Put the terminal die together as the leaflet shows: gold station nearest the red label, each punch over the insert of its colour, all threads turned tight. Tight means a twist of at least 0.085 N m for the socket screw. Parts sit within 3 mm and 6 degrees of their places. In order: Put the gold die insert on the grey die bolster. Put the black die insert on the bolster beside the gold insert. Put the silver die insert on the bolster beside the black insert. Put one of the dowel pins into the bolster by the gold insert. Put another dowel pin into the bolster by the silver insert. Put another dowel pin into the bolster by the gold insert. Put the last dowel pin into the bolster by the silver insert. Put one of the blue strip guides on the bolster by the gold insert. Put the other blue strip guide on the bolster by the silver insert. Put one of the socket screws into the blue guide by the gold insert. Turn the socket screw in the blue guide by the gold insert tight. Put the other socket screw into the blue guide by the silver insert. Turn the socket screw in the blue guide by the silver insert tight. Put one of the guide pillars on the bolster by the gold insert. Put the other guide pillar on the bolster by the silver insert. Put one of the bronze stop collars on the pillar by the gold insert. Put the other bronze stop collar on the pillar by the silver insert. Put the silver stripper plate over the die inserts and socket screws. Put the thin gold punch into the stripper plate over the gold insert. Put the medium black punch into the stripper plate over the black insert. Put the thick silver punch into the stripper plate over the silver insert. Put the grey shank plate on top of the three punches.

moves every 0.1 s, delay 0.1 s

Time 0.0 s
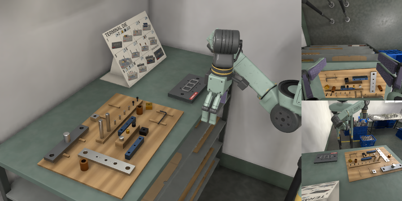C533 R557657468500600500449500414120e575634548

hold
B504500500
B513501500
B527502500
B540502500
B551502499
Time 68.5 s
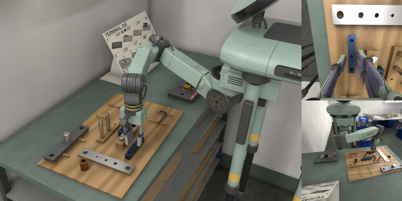C533 R489704489500600500410500545030e511649576

R500510501
R500509500
hold
R500502500
R500500500499500501500
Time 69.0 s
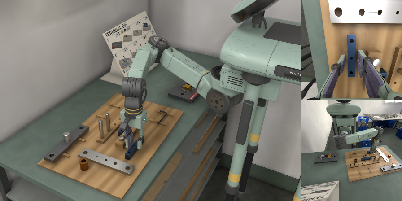C533 R489708489500600500410500545030e511650577

hold
hold
R500500500500500500479
hold
hold
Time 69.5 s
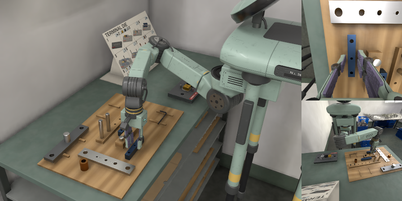C533 R489708489499600499410500545029e511651577

hold
hold
hold
R500498500
R501486504
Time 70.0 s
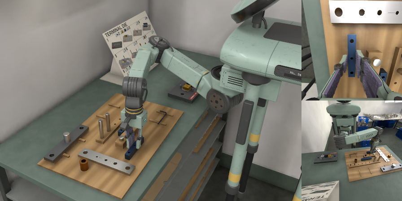C533 R489708489499600499410500545020e511651577

R504473510
R512472524500501500500
R519479539
R523487548e540508539
R524493550500501499500
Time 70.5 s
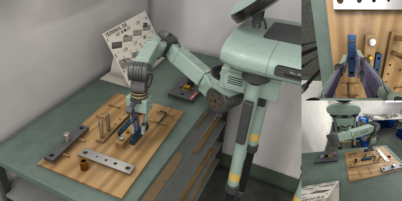C533 R495698501499600499411499545020e520648585

R524496550501502499500
R524495550e556505532
R525495550e564500529
R524495550500501500500e570498523
R524495550e574497517
